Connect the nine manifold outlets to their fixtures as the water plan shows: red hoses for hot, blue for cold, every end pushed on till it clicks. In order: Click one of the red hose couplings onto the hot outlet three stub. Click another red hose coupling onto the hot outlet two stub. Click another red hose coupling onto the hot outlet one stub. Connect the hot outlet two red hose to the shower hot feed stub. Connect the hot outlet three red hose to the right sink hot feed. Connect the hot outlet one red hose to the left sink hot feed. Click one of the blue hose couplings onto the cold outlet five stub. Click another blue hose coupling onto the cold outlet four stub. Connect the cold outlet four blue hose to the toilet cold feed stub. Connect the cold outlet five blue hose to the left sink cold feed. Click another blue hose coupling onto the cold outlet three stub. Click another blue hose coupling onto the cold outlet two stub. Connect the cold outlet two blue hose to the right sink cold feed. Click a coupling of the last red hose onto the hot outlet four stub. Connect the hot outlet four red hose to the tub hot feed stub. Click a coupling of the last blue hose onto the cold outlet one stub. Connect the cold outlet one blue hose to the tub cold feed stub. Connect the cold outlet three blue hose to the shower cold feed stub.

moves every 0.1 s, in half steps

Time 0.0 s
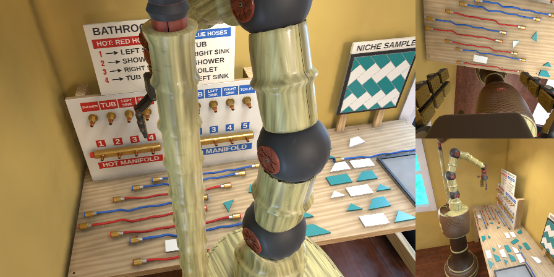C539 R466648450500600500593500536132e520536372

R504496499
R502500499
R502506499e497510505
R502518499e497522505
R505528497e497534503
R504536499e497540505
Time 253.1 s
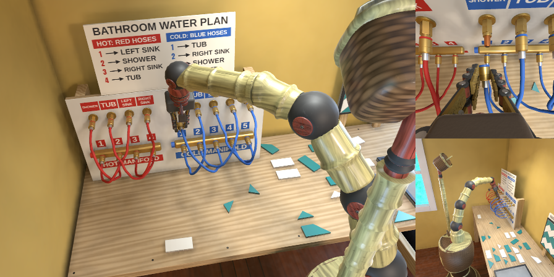C539 R470681502493592539599501517022e556611408

R507486514502506501500
hold
hold
R505494497500500500500
hold
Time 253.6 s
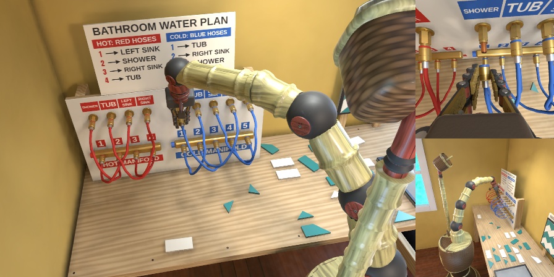C539 R470680504494592540599501514022e556611409

hold
R501498513500502500500
R500496525498502499500
R500496531
R499496527
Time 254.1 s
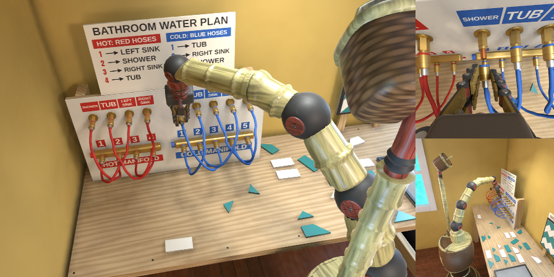C539 R470680509495592538599500513022e553614413

R502494517
R501494511
R502494509
R502496509
hold
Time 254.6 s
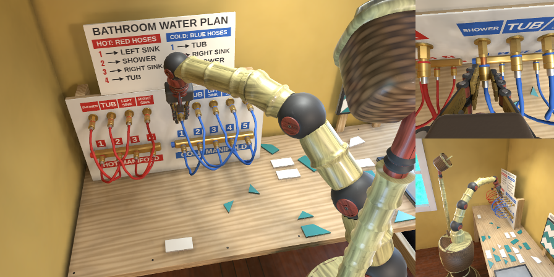C539 R469679512495592539599500513022e552616415

hold
hold
R501496502
R502496507
R501496511
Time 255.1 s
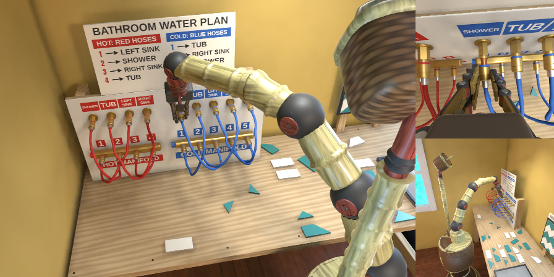C539 R469680512495592538599500513022e551617416

R500496515
R500496516
R500496515
R500496515
R499496518
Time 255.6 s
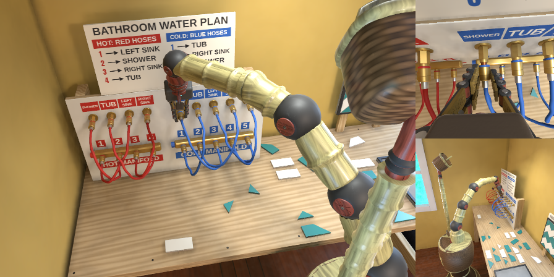C539 R469680515495593537599500513022e550619418

R500496523
R500496525
R500498523
R499498520
R502496499504500501500
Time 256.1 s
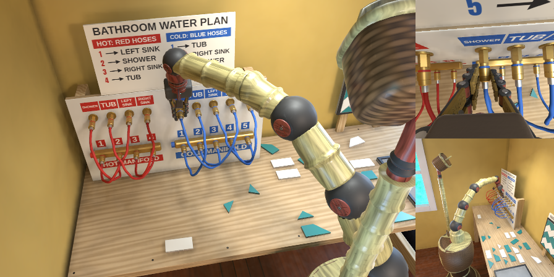C539 R468679516495593536599500513022e548621421

hold
hold
hold
hold
hold
R503494497500500500500
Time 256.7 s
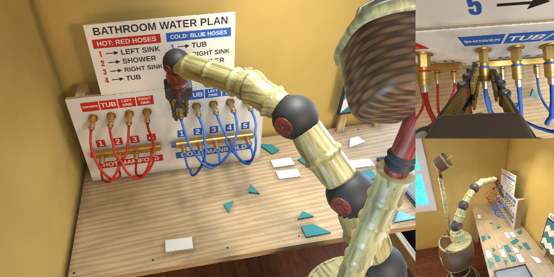C539 R468679516495593537599500514022e549619419

hold
hold
hold
hold
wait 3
R503496497500500500516
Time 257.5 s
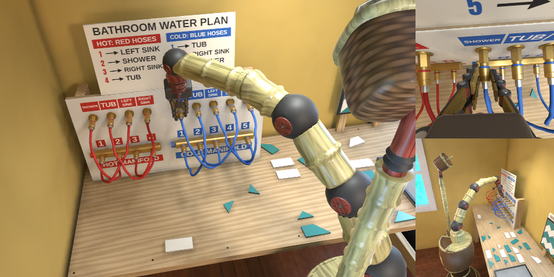C539 R468679516495593537599500514022e549619419

hold
hold
hold
R505496497
hold
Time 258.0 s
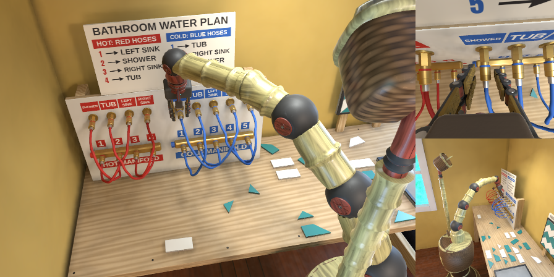C539 R468679516495593537599500514038e549619419

R505492497
R504478493503500503500
R505462481505500503522
R510452453
R515450425
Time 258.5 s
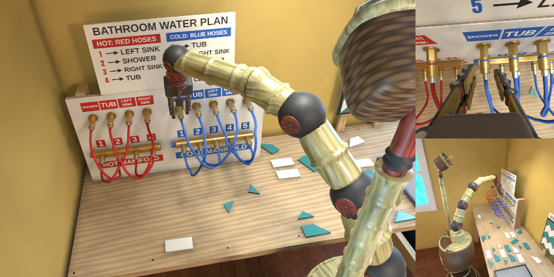C539 R469674512494592539599501514038e552615414

R517458401
R521468388502498501500
R520472381
R520470383501498498500
R519466385
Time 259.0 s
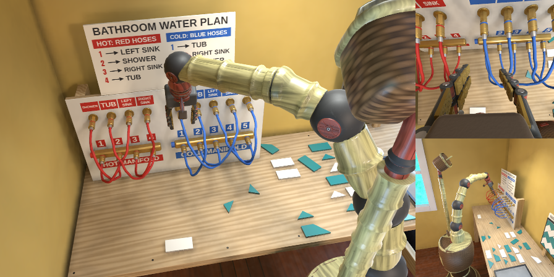C539 R473665482493591541599500515060e564603396

R519468385498498499500
R520468383
R519470385
R517474401
R512482421
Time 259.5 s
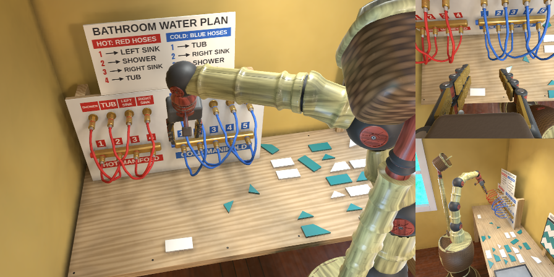C539 R477658454493591541599501516060e577597382

R509488449
R506492469
hold
R503496495
hold
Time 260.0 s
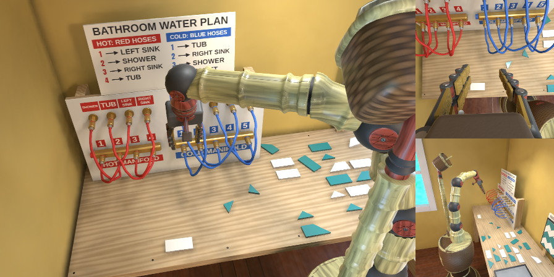C539 R478657449493591540599501516060e579596380

hold
hold
hold
hold
hold
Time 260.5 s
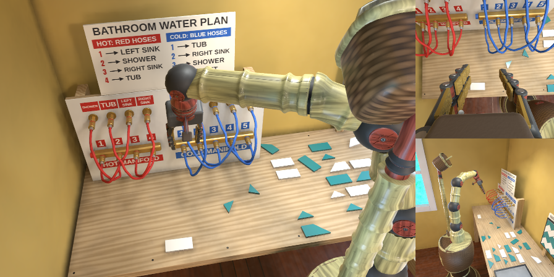C539 R478657449493591540599501516060e579596380

hold
hold
hold
hold
hold
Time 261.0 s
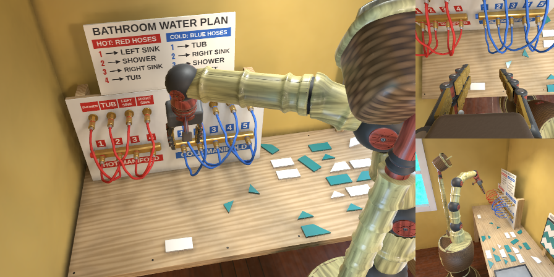C539 R478657449493591540599501516060e579596380

done
